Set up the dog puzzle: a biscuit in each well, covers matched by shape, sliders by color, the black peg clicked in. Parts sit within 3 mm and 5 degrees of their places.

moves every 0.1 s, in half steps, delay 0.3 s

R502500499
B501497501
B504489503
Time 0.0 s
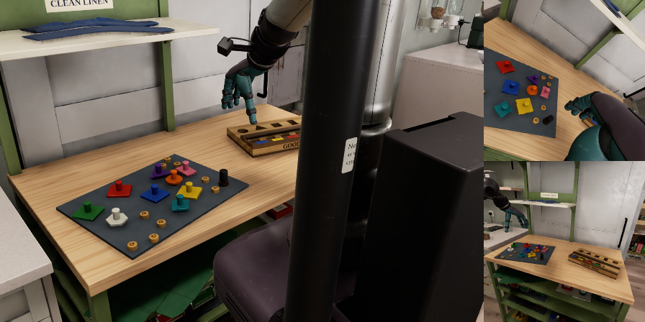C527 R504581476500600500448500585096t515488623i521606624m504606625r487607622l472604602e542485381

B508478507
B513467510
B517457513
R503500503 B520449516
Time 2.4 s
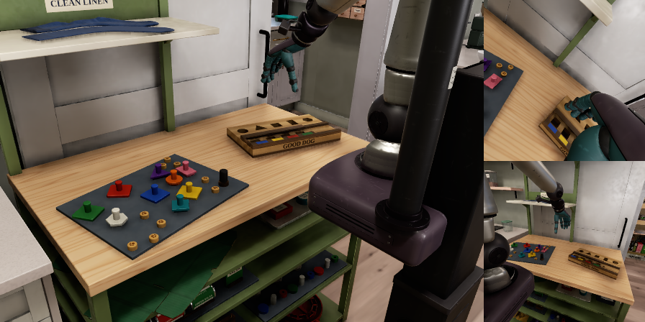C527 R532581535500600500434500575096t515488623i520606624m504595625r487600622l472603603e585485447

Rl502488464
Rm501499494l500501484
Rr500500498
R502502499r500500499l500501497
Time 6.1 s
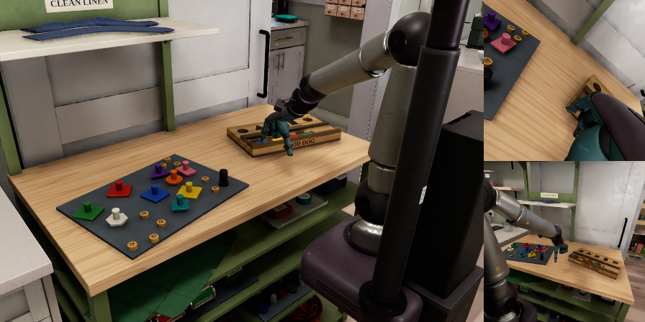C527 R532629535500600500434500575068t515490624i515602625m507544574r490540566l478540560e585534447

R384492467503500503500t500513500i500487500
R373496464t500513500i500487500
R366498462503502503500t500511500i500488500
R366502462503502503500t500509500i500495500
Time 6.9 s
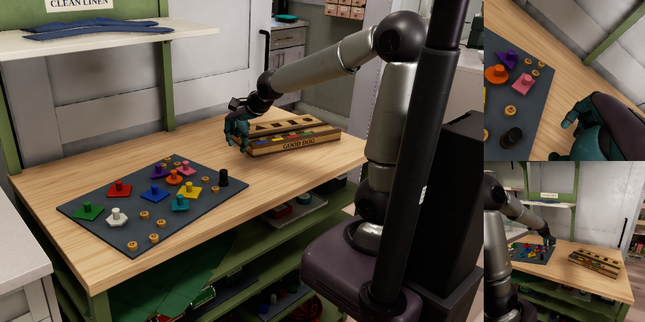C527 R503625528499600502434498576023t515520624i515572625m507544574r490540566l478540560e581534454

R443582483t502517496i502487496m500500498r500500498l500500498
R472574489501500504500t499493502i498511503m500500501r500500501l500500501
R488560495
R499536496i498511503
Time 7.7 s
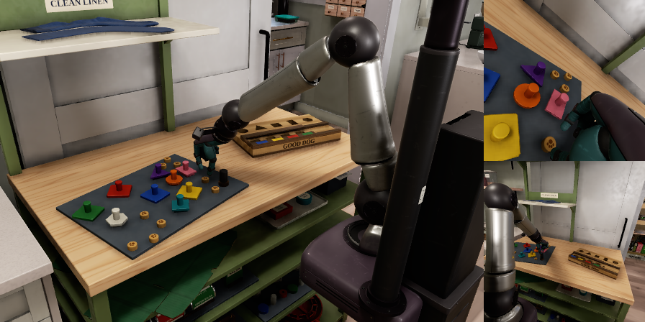C527 R480643521497600503435496576016t515525624i515569626m506544574r490540566l479539560e561538463

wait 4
R504498499
hold
hold
R505508496
R505518494
R505526494
R505528494
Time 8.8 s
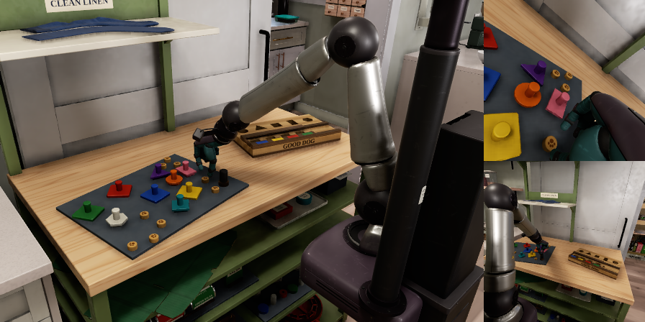C527 R480643521497600503435495576017t515524624i515569626m506544574r490540566l479539560e561538463

R503524497
R504518499t500505500i500494500
hold
R502506499t500505500i500494500
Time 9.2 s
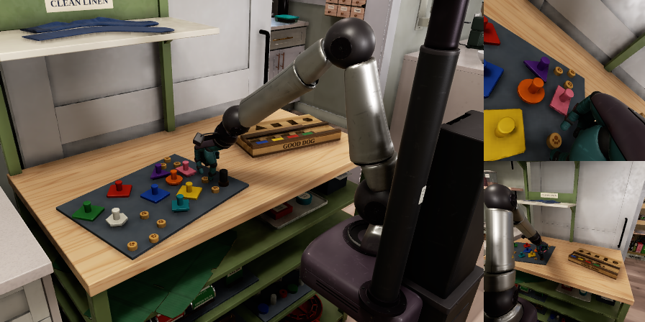C527 R480646521497600503435496576017t515524624i515569626m506544574r490540566l479539560e559539462

Rt500501500i500497499
Rt501507498i502491497m500500499r500500499l500500499
Rt502516495i503483494m500500497r500500497l500500497
Rt502519494i503482494
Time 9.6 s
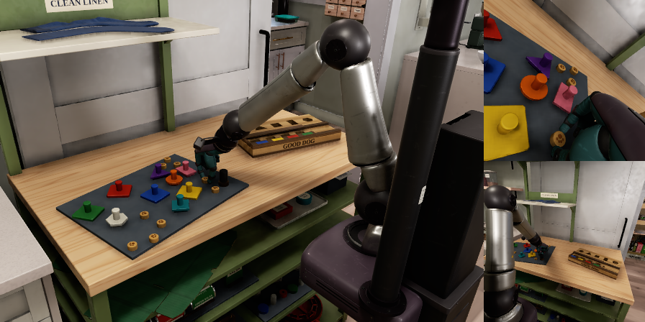C527 R480649521497600503435495576010t515529624i515564626m506544574r490540566l479539560e557540462

Rt502521493i503480493m500500497r500500497l501500497
R504498501m500500497r500500497
Rt502519494i503482493m500500497r500500497l501501498
Rt502517495i503484494m500500497r500500497l500500498
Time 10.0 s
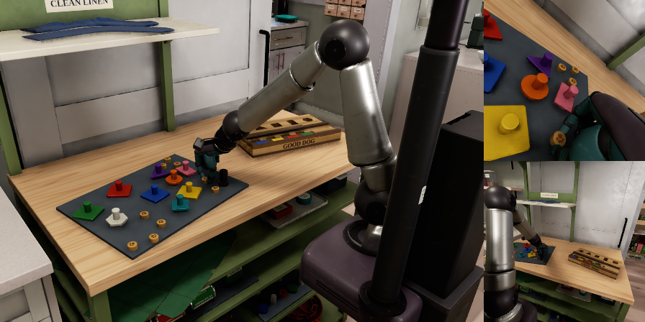C527 R480649521497600503435495576007t515530624i516561625m507544572r490540563l479540557e556540462

R504496499t502514496i502487496m500500497r500500497l500500498
R504482499t502513496i502488496m500500497l500500498
R504460501502502501500t502512497i502489497m500500497r500501498l500501498
R509430510502504501500t501510497i501490497m500500497
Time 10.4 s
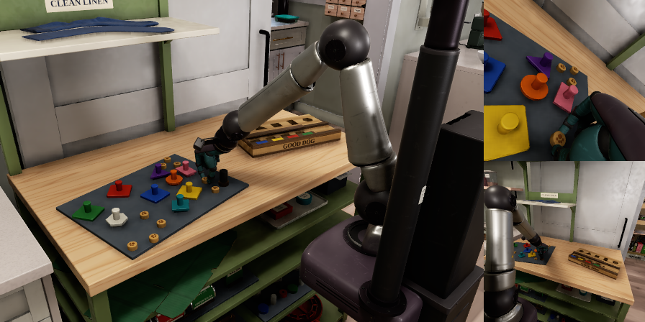C527 R480649521497600503435495576007t515530624i516561625m507544568r490540560l479540554e556540462

R519410524500506500500i501491497l500501499
R542416552500510500500t501509498i501491497m500501498r499501499l500501499
R567436580500514500500t500508498i501492497
R585464604500516500500t501509497i502491497r499501499
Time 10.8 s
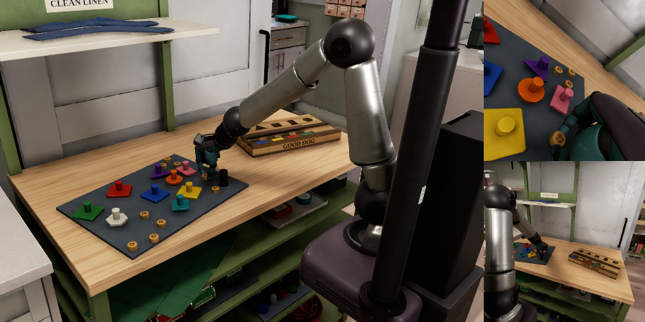C527 R481645521497600504436495576008t515530624i516561625m507544565r491541557l479541552e560538461

R594482616500518500500t501511497i502490497r500502499
R598492621500518500500t501514496i502487496
R600496621500518500500t501517495i502485495
R600498623500518500500i502484494
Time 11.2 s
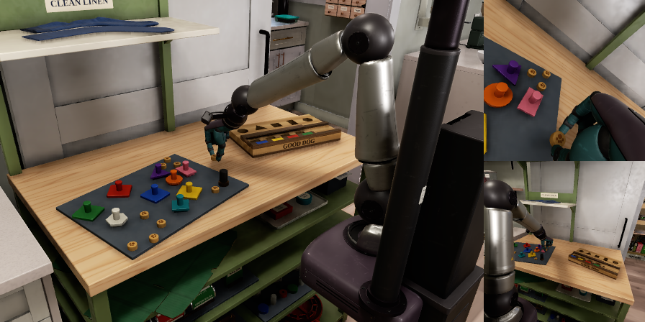C527 R489634531497600504441495580009t515530624i516561625m507545563r490542556l478542551e568537462

R600500621500518500500
R600500621500518500500t502515496i503485495
R600498621502518499500
R600498621502518499500
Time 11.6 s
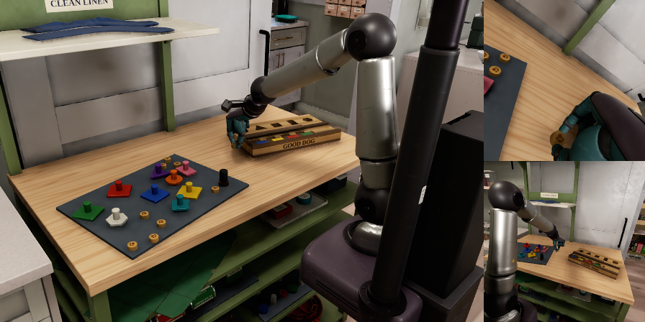C527 R502633548497600504448495585008t515531624i516561625m507545563r490543556l478542551e571537468

R600498623502518501500t501514496i501486496
R599498623501518502500t501513496i501487496
R598500621500518500500t501512497i501488496
R598498621500518500500t501510498i502490497e528534575
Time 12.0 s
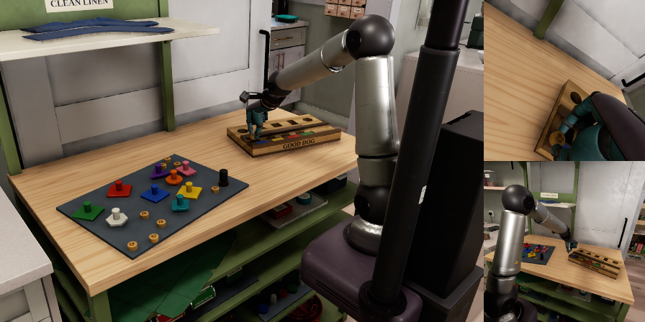C527 R519633569498600504457495590008t515531624i517561625m507545563r490543556l478542551e573539476

R600500621502518499500t501508498i501491498e529538577
R600498621502518499500t501507498i501493498e529542577
R600498621502518499500t501505498i501494498m500500501r500500501e525546578
R598498621500518500500t500504499i500496499m500499502r500499502l500499501e523552579
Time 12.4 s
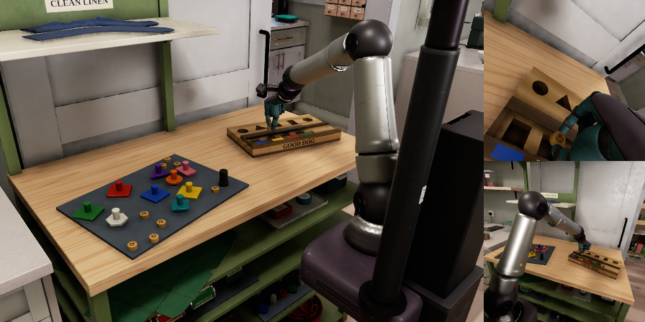C527 R534633588498600504466495594008t515530624i515561625m507545563r490543556l478542551e576543487

R597500619500518500500t500504499m500499503r500499503l501499502
R597500619500516500500t500508498i501493498
R597500618502516499500t501509498i502490497m499500500r499500500
R591504611502514499500r500501498l500501499
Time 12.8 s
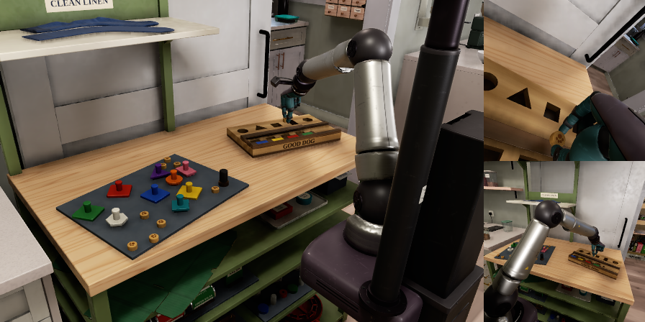C527 R549633608499600505475495597009t515530624i515562625m507545563r490543557l478541551e581550499

R581510599m500501498r500501498
R561518574502508501500t501510497r500501498
R541524548l500500499
R521520523
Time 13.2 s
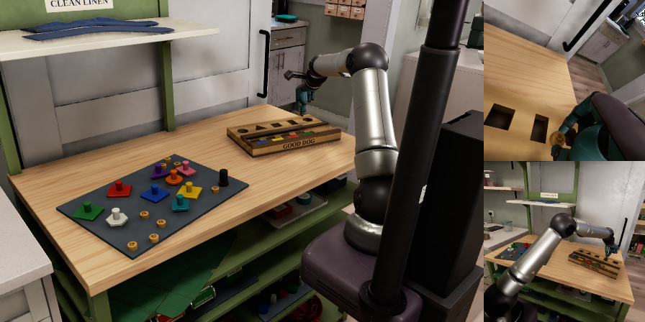C527 R562633624499600504483496598008t515530624i516562625m506544565r490542558l479541553e584561512

hold
hold
hold
hold
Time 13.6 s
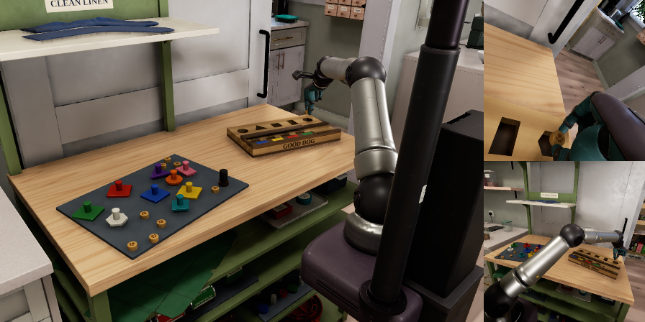C527 R572637637499600505487495599008t516530624i516562625m507545563r490543556l478542551e587571520

hold
hold
R496498495
hold
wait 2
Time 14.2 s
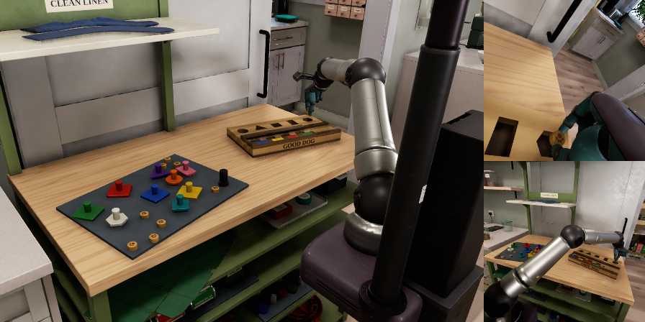C527 R573637637499600505487494599008t516530624i516562625m507545563r490543556l478542551e587571520

hold
R501508496
R501518496
R501526496
R501526498t501507498i501492498
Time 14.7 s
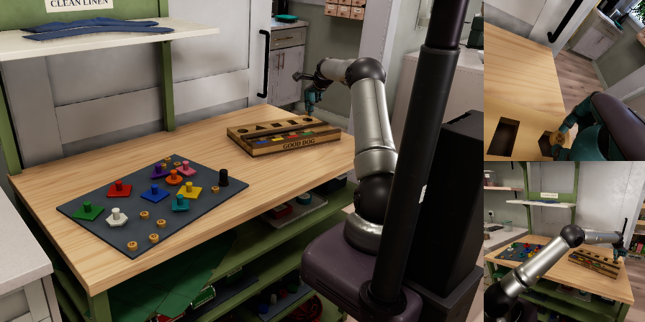C527 R572637637499600505487494599008t516530624i516562625m507545563r490543556l478542551e587571520

R499520498t500502499i500497499
Rt500499500i500501500
Rt500497500i500503500
Ri500503500
